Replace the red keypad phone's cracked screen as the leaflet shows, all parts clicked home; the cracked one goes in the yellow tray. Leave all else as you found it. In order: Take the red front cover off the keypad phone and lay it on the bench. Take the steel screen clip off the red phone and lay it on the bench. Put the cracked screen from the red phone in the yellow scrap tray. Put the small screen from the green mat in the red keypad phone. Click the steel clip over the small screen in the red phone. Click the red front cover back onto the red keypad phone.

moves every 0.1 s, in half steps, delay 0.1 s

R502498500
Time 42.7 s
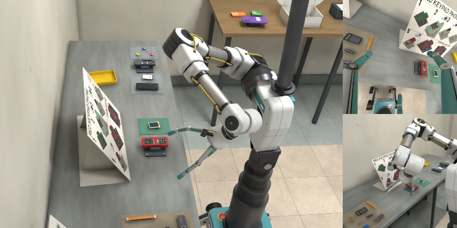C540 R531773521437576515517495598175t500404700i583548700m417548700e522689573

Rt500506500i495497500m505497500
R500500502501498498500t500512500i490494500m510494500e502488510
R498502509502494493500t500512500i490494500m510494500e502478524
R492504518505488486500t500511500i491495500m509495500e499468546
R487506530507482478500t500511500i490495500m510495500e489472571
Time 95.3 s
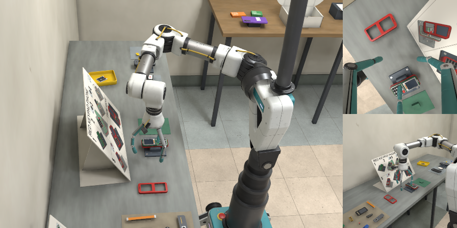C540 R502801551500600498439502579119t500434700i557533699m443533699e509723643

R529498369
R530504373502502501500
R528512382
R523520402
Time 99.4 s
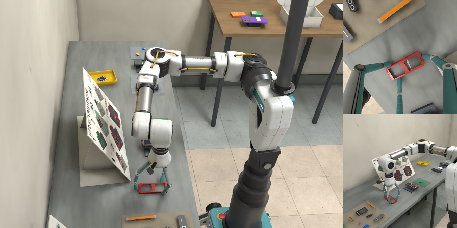C540 R509813517500600500440500580086t500466700i569540699m470517700e503729605

Rt500508499i494496500m507496499
Rt500510499i493495501m509495499
Rt500511498i490494502m509494498
Rt500511498
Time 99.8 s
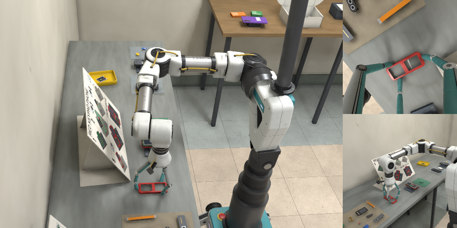C540 R509813517500600500440500580082t500469700i568539699m471517700e503729605

Rm509492498
Ri490493502
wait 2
R503496497
R503490497
R501478498
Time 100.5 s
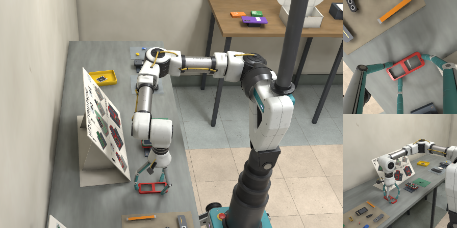C540 R509813517500600500440500580082t500469700i567539699m471518700e503729605

R502466500
R502464500
R504472499
R503484497
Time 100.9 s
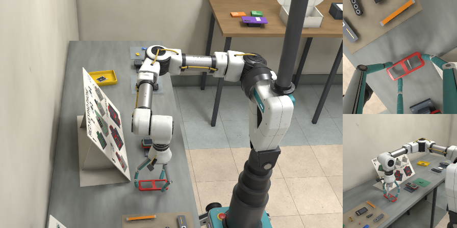C540 R509808517500600500440500580082t500469700i567539699m471518700e503727605

R501492498
hold
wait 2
R502496500
R502492500
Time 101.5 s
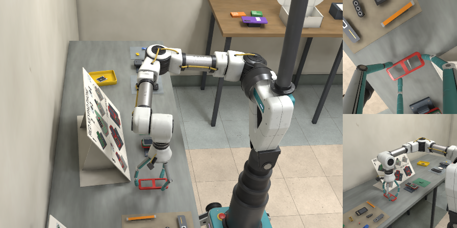C540 R509807517500600500440500580082t500469700i567539699m471518700e503726605

R502482508
R503474520
R503466547500502500500
R502466576
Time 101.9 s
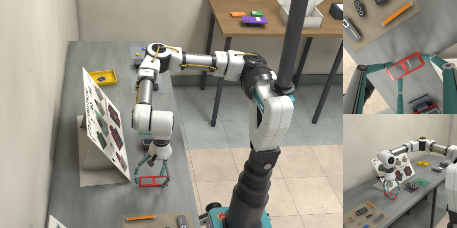C540 R509804519500600500440500580082t500469700i567539699m471518700e503725607

R502472605
R502478623
R503486633
R503490635
